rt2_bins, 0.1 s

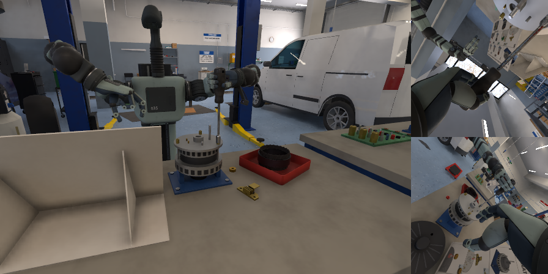R 551 -139 242, 3 21 -98, 11 97 22, 53, tips 13 7 104, 20 72 105, 6 72 106, -8 34 55. L 621 117 330, 94 -35 -1, 35 94 -1, 10, tips 13 -28 102, 16 -51 104, 4 -50 104, -10 -53 101. Base. Camera 1192 -116 384, -90 30 -33, 31 95 1

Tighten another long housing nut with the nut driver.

0 128 128 128 128 128 128 86 128 128 128 128 128 128 128 128 128 128 128 128 128 128 128 128 128 128 255 128 131 129 128 126 128 128 127 128 128 126 128 128 128 128
